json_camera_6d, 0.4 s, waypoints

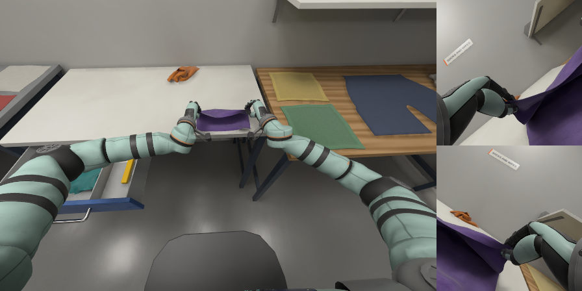R 124 -152 618, -35 -15 93, -3 -98 -18, 0, tips 14 36 103, 17 46 105, 4 44 104. L -83 -144 610, 13 -18 98, 3 98 18, 0, tips 12 -34 105, 19 -42 105, 3 -36 104. Base. Head -3 45. Camera 1309, 1 -57 -82
{"right": {"position": [0.124, -0.152, 0.618], "rotation": [-0.937, 0.090, -0.337, -0.031, -0.984, -0.176], "gripper": 0.000, "thumb": [0.014, 0.036, 0.103], "index": [0.017, 0.046, 0.105], "middle": [0.004, 0.044, 0.104]}, "left": {"position": [-0.083, -0.144, 0.610], "rotation": [0.992, -0.009, -0.129, 0.032, 0.984, 0.177], "gripper": 0.000, "thumb": [0.012, -0.034, 0.105], "index": [0.019, -0.042, 0.105], "middle": [0.003, -0.036, 0.104]}, "base": [0.000, 0.000, 0.000], "head": [-0.052, 0.787]}

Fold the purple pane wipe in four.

{"right": {"position": [0.125, -0.110, 0.628], "rotation": [-0.935, 0.149, -0.322, -0.025, -0.934, -0.357], "gripper": 0.000, "thumb": [0.015, 0.050, 0.097], "index": [0.017, 0.034, 0.100], "middle": [0.004, 0.042, 0.103]}, "left": {"position": [-0.082, -0.102, 0.620], "rotation": [0.992, 0.021, -0.122, 0.024, 0.934, 0.356], "gripper": 0.000, "thumb": [0.014, -0.055, 0.096], "index": [0.016, -0.027, 0.098], "middle": [0.004, -0.031, 0.101]}, "base": [0.000, 0.000, 0.000], "head": [-0.046, 0.787]}
